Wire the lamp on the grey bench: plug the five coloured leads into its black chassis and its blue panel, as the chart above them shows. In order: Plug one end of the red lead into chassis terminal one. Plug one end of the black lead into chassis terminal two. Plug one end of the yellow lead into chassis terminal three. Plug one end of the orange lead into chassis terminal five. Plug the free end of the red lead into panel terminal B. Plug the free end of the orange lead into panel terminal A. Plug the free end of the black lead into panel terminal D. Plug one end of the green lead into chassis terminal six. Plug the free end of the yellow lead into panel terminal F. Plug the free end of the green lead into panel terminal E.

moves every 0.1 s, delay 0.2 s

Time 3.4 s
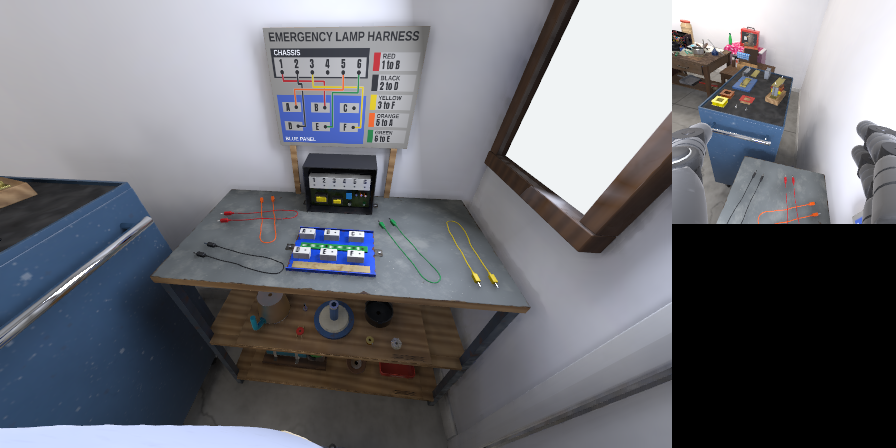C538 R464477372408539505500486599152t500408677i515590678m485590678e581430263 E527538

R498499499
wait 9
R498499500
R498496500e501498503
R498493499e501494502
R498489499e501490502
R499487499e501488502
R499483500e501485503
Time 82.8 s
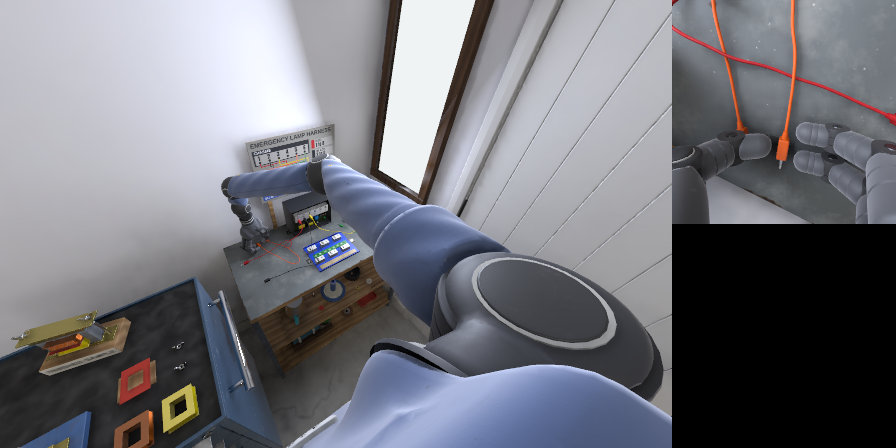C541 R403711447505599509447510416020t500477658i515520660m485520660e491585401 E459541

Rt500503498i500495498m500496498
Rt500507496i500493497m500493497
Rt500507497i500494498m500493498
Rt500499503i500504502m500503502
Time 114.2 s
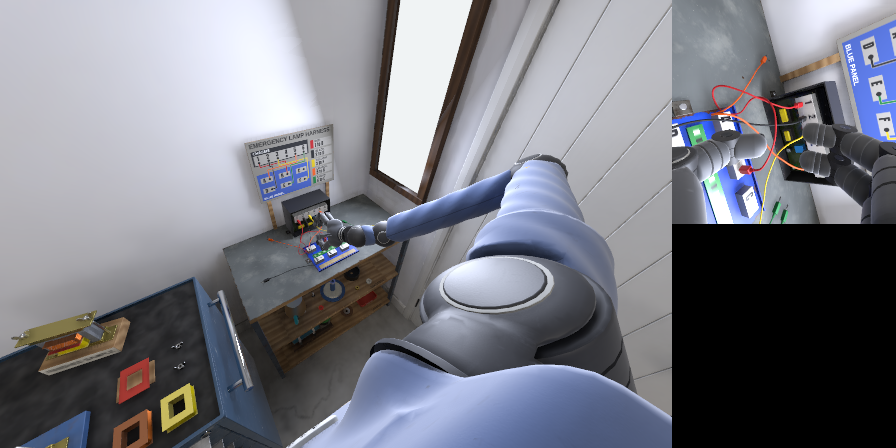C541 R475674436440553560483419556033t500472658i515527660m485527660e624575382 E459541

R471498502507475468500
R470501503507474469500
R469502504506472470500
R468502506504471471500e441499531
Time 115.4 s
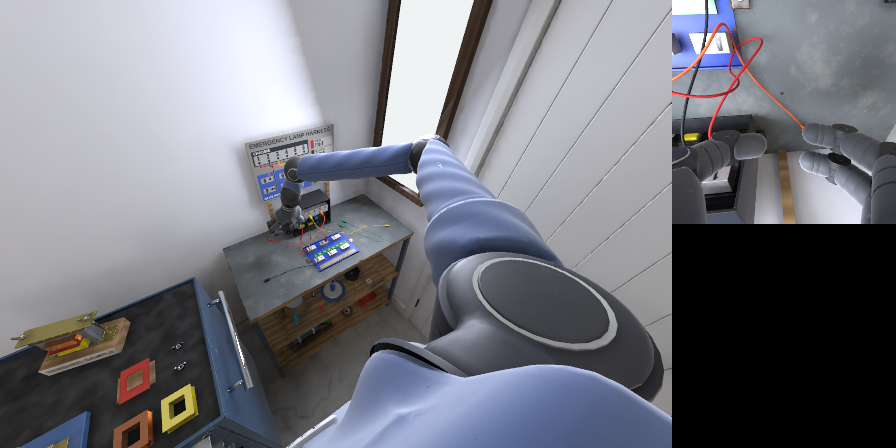C541 R437682445478596520420494440033t500472658i515527660m485527660e554572411 E459541

R467521514495468486500
R469526515493470488500
R477531509495477492500
R484530505497484495500
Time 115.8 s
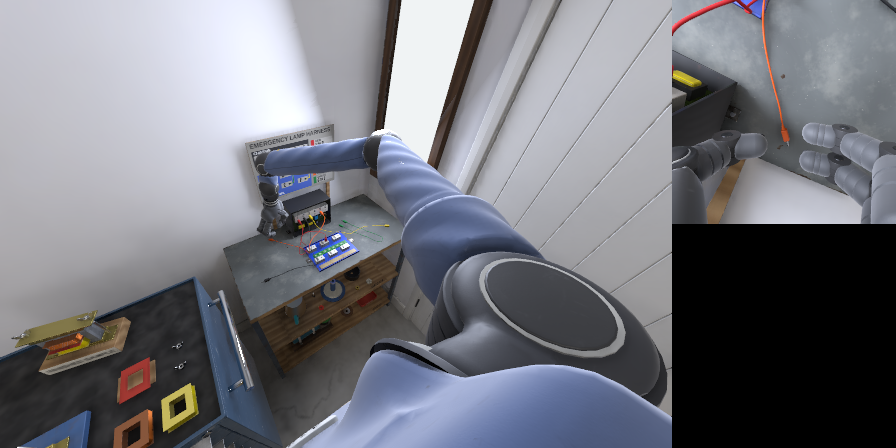C541 R423691452494600506456502410033t500472658i515527660m485527660e521572411 E459541

R493525502499491497500
R496517500
R499510499501499500500
hold
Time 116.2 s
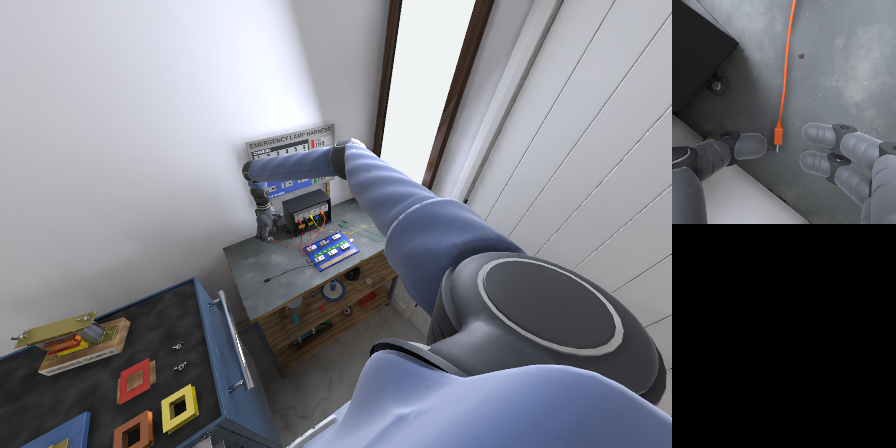C541 R418703454500600499476500403033t500472658i515527660m485527660e507577407 E459541

R500499498
hold
R500499499t500503500i500497500m500497500
R500503501500497500500t500505500i500495500m500495500
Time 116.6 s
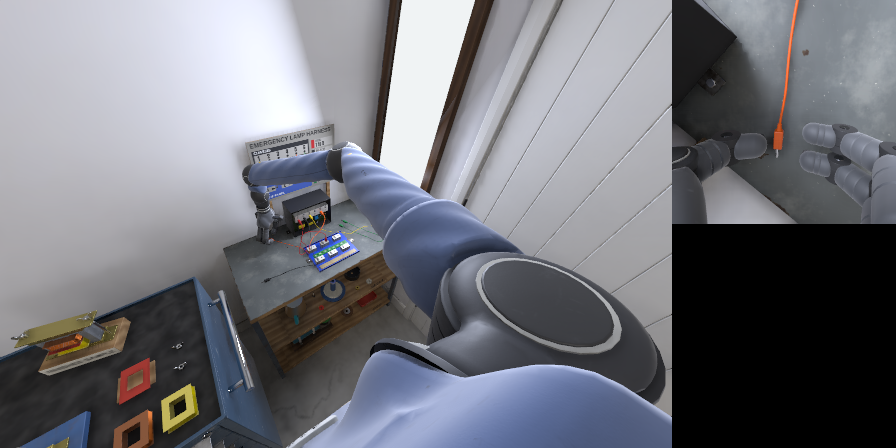C541 R417705454500600500477500403033t500472658i515527660m485527660e506578407 E459541

R500509503500495500500i500495500m500495500
R500511502500496500500t500503500i500495500m500495500
R500511500t500502500i500496500m500496500
R500509499t500502500
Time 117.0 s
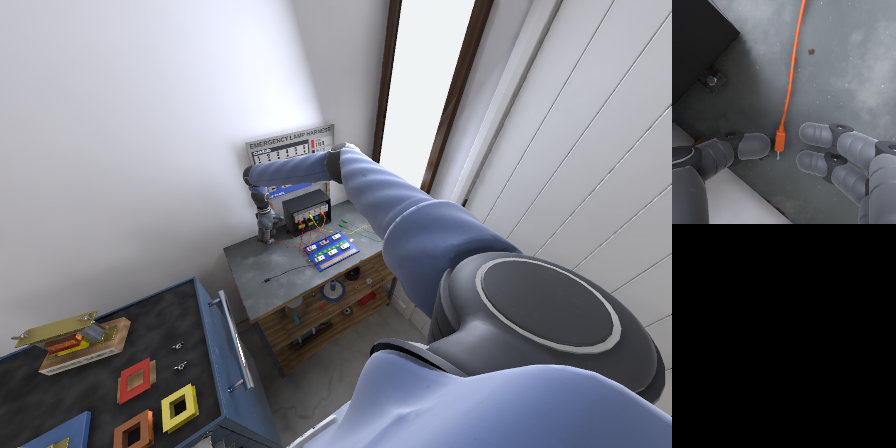C541 R417708456500600500481500402024t500476658i515523660m485523660e504580406 E459541

R501507498t500499500i500499500m500499500
R501505498t500504498i500496498m500496498
R501503498t500500499i500499500m500499500
Rt500503499i500497499m500497499
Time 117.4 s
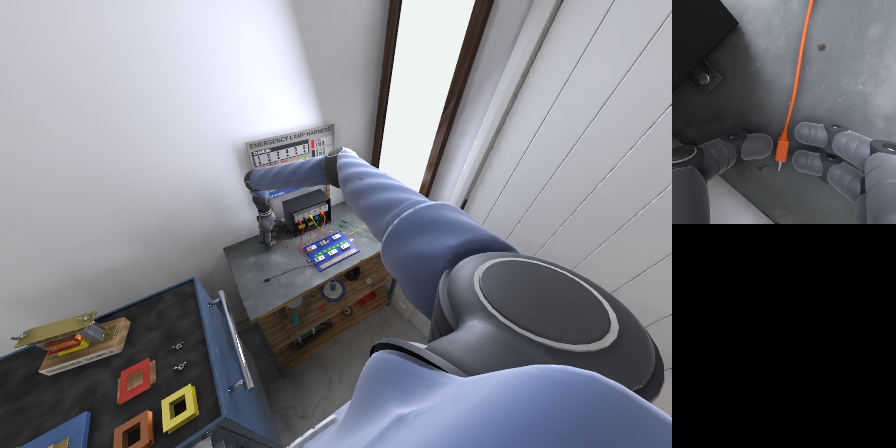C541 R417712456500600500482500402019t500477658i515519660m485519660e503582406 E459541

R500502499t500505498i500496499m500496499
hold
Rt500504499i500498500
Rt500501501i500501501m500500501
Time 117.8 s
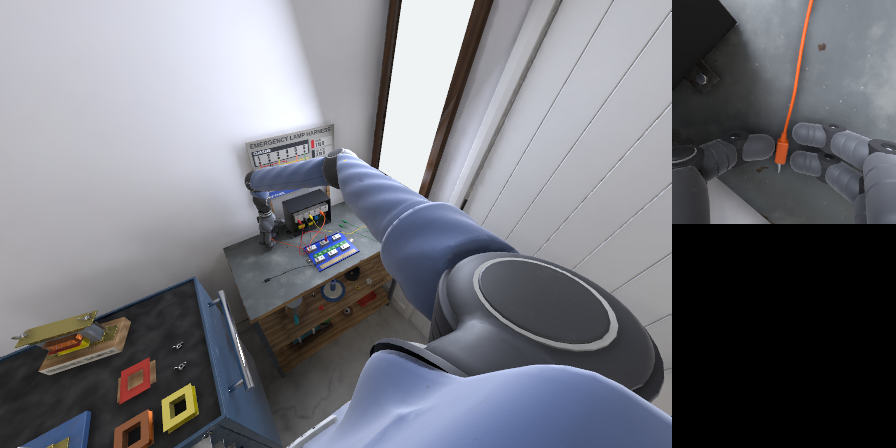C541 R417712456500600500482500402011t500482656i515516658m485516658e503583406 E459541

Rt500497502i500502502m500502502
Rt500497502
R501500498t500499502i500499502m500500502
R501500498t500500501i500499501m500499501
R501500498
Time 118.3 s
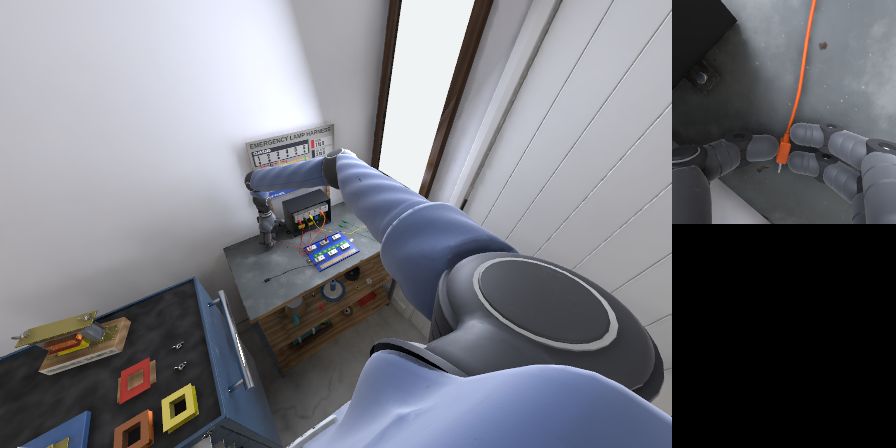C541 R417712456500600500482500402010t500483657i515515658m485515658e503582406 E459541

R501500498t500501500i500498500m500498500
R501499498
hold
R501498498t500501500
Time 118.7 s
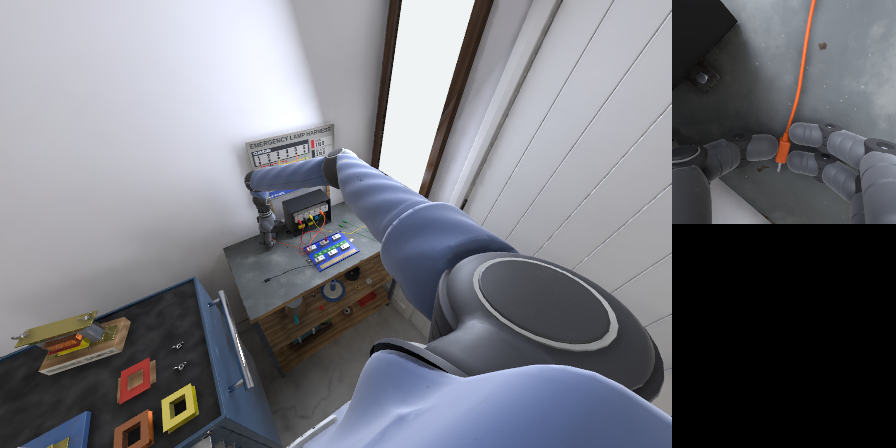C541 R417712456500600500482500402008t500483657i515513658m485513659e503582406 E459541

hold
Rt500502500m500499500
R500497498i500499500
hold
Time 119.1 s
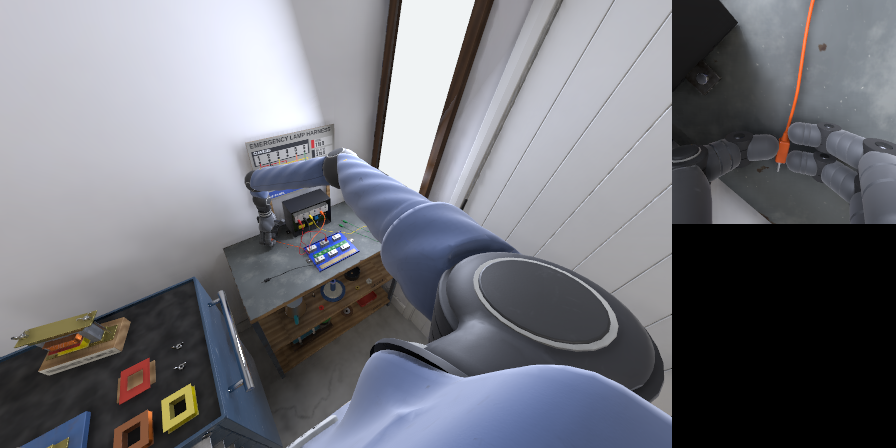C541 R417712456500600500482500402007t500484657i515513659m485513659e503582406 E459541

R500497498i500498500m500498500
R501496499
R501494499
R500491499t500502500
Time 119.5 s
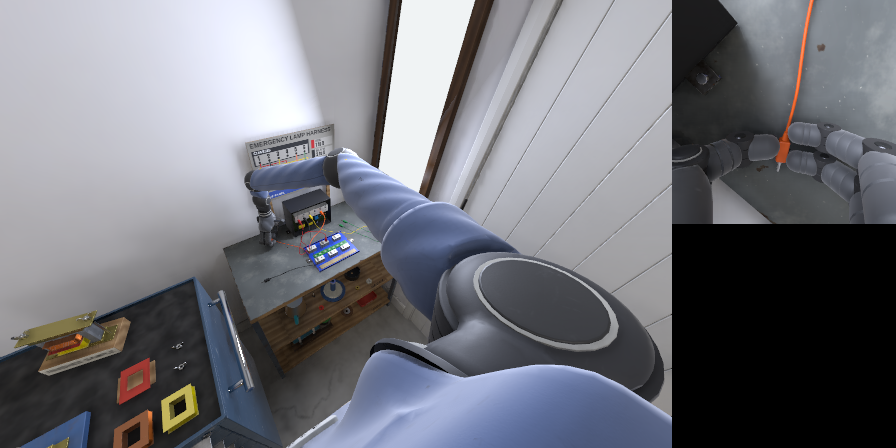C541 R417711456500600500482500402006t500484657i515513659m485513660e504582406 E459541

R500489498m500498499
R500488498
R500487499t500502499i500498499m500497499
R499490499
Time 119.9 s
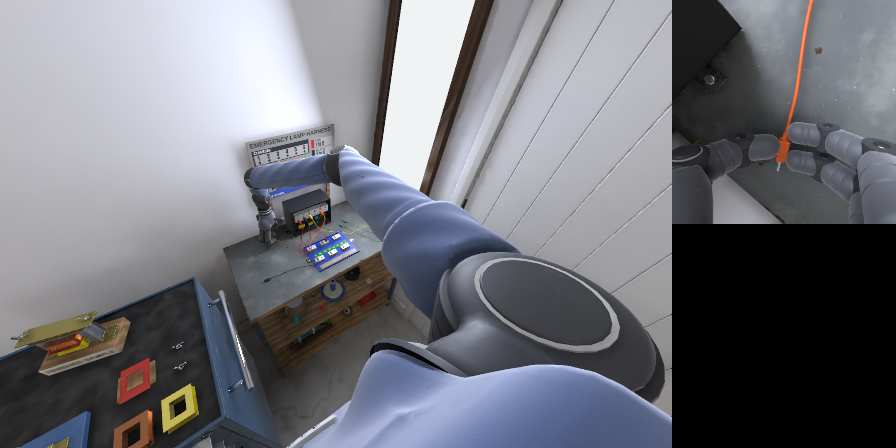C541 R417708456500600500482500402006t500484658i515512659m485513660e505580407 E459541

hold
R500498498
hold
hold
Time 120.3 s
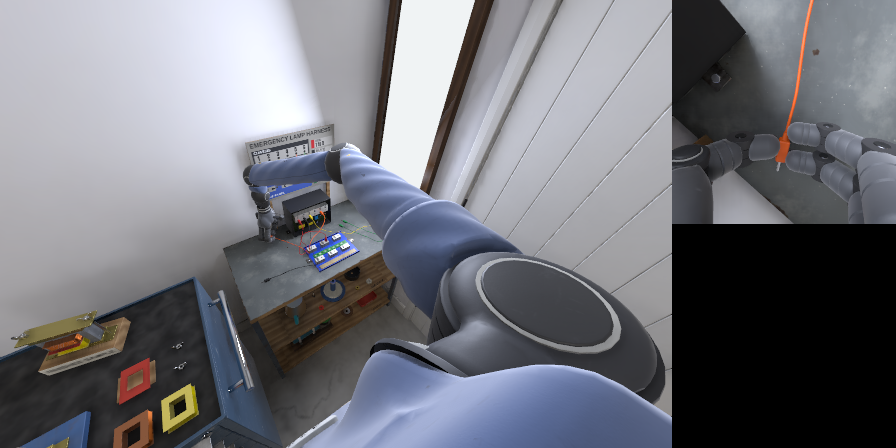C541 R417706456500600500482500402005t500484658i515512659m485513660e505579407 E459541

R501489498501501501500
R502479496501503501500
R507469494502508503500
R513465490503515506500
R519466487503522510500e559488510
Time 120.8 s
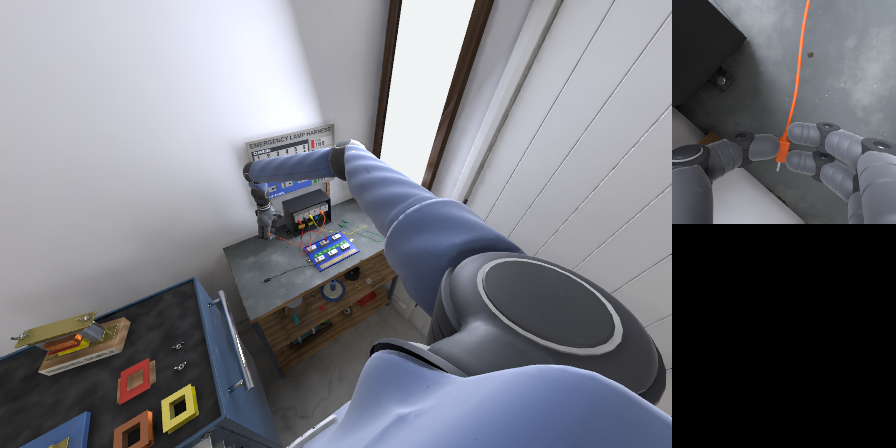C541 R419699455498600502476501403005t500484658i515512659m485513660e513575409 E459541

R522469484503527513500
R523473482502529515500
R525477480500531517500
R527480479499533519500
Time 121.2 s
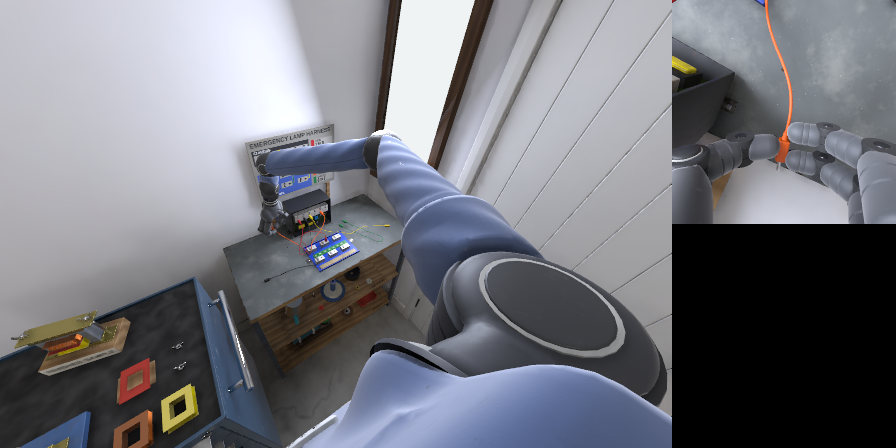C541 R426686449483598511442499419005t500484658i515512659m485513660e541572412 E459541

R528483479497533521500e578511487
R528485479496533522500e575510483
R528487479494532523500e571507480
R527489480493531524500
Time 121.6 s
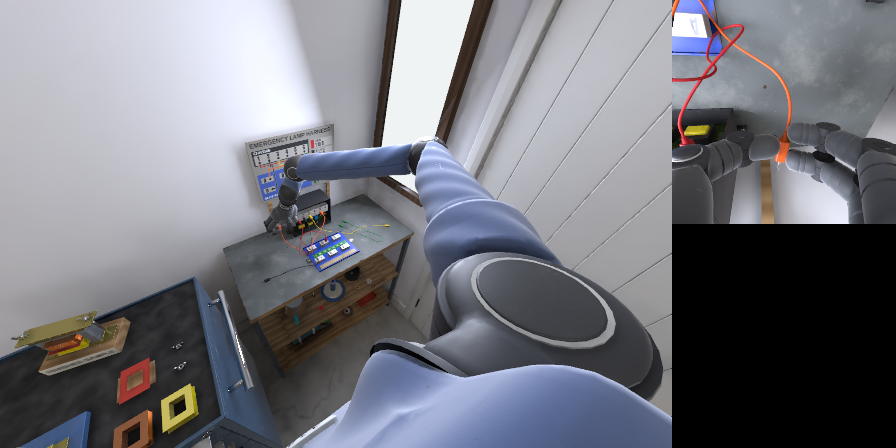C541 R437678441463590523413476456005t500484658i515512659m485513660e573576407 E459541

R526489482492531525500
R526491483492531525500
R525492484491531525500
R524493486490529526500
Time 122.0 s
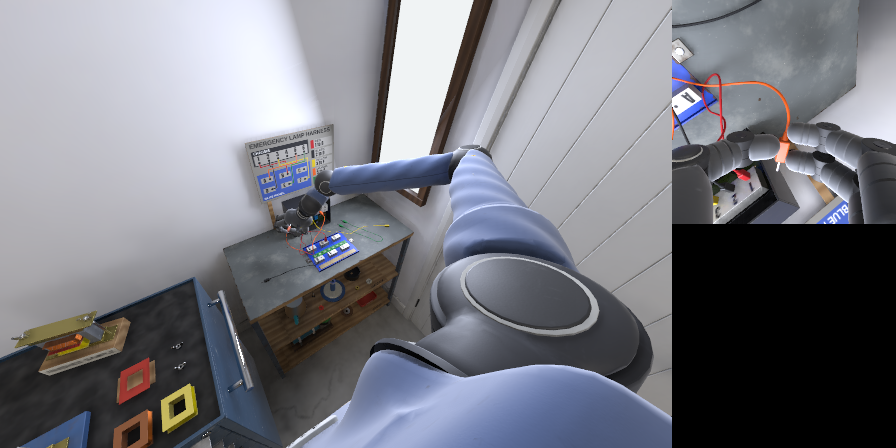C541 R448673433448578535418443502005t500484658i515512659m485513660e599578398 E459541

R523494487490528527500
R522496489491528527500
R520498491491527527500e524502484
R518500492491525528500
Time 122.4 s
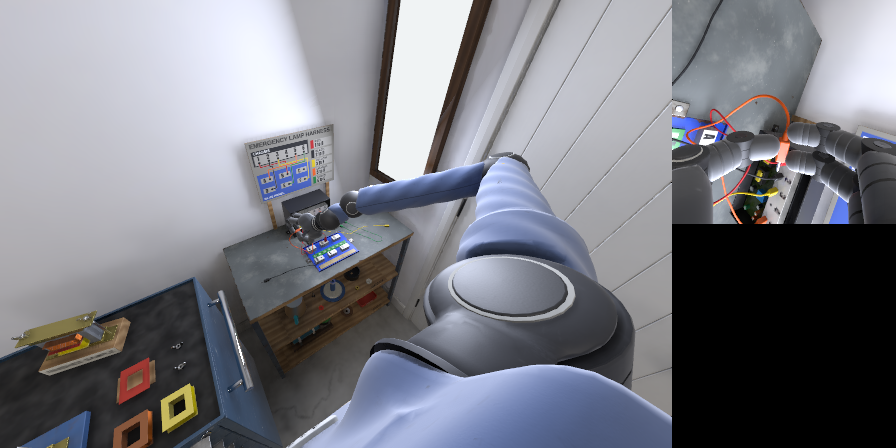C541 R457670429440562550454422542005t500484658i515512659m485513660e615579388 E459541

R517500494492524528500
R516502496493523528500
R515503498494522528500
R513505499494521529500
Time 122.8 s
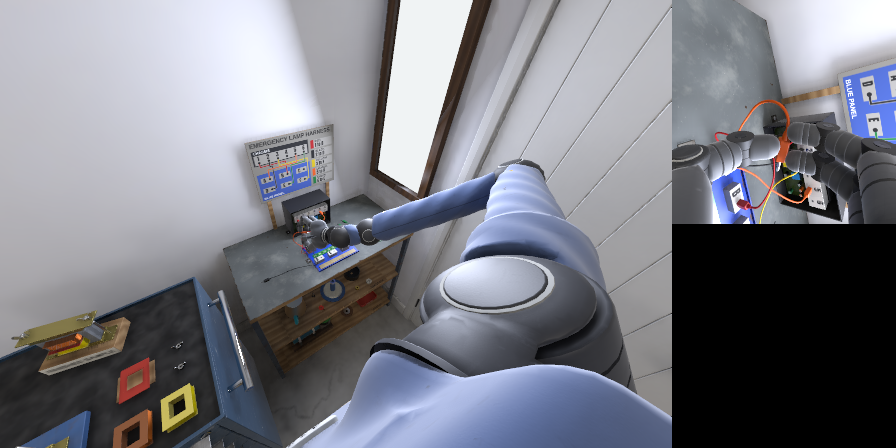C541 R464669427439546564505421561005t500484658i515512659m485512660e620583384 E459541

R513506499495520530500
R513507500496518531500e481542499
R513508501497516531500
R512512501497515532500
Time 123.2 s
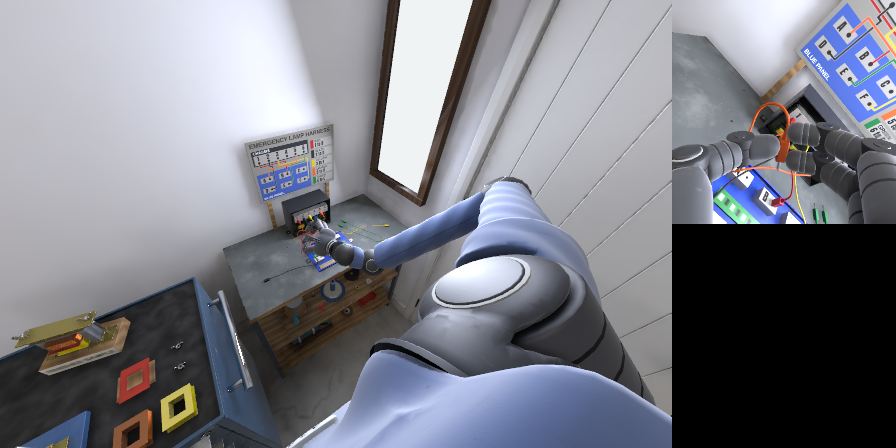C541 R469670428443528577553441561005t500484658i515512659m485512660e615596383 E459541

R511517501498513533500
R507527504499510528500
R501539508500506519500e473544493
R495541513501504510500e477538492
